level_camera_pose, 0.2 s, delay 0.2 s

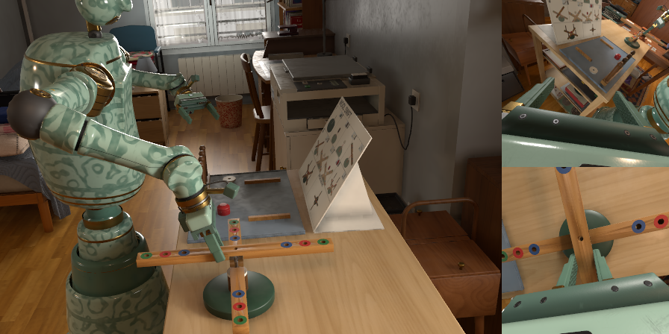R -104 581 958, 30 95 3, 7 1 -100, 30. L -209 539 1828, 51 47 -72, -78 -11 -62, 110. Base. Camera 1486, -2 38 93, 100 6 0
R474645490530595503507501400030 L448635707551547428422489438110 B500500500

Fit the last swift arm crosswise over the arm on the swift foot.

R474649490530595503507501400019
